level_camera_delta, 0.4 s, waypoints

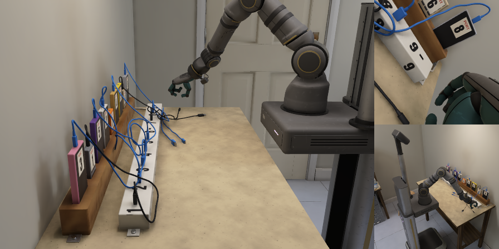R -30 364 1400, -9 96 28, -99 -11 9, 8, tips 15 24 90, 15 54 92, 6 36 62. Base. Camera 1243, 0 33 95, 100 -1 0

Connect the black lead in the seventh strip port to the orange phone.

R500563504510499489501t499499501i500500501m500500499 B500500500
